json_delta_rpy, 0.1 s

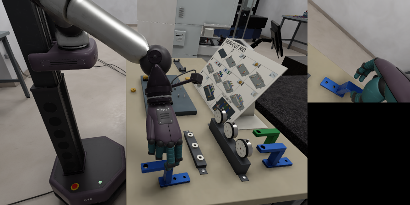R 345 -631 976, 0 0 -100, -1 -100 0, 29, tips 15 25 124, 24 69 125, 6 69 125, -10 40 66, -22 39 60. Base. Camera 233 -912 1331, 20 81 -55, 98 -22 4

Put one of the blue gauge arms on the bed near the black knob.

{"arm": {"position": {"x": 0.2, "y": -0.3, "z": -6.5}, "grip": 0.31}}
